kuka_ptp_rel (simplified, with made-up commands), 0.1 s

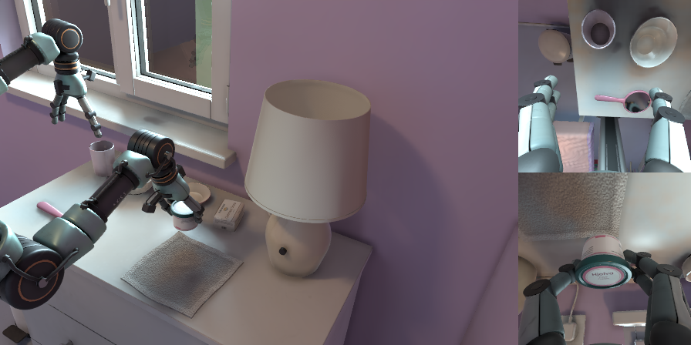R joints 19 7 91 6 -86 -88, 608 -284 84, 40 -1 -91, 4 100 0, 55, tips 0 -40 145, 12 33 146, -12 32 146. L joints 54 -16 56 -10 -110 100, 641 93 197, 0 0 -100, 0 -100 0, 126, tips 0 75 145, 12 -74 147, -12 -74 147. Torso joints 780. Camera -65 -816 728, 76 38 -52, 48 -87 6

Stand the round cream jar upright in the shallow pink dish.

R: PTP_REL {A1 3.54, A2 -2.04, A3 -5.14, A4 -2.06, A5 1.61, A6 0.05}
R: GRIP(40.4)
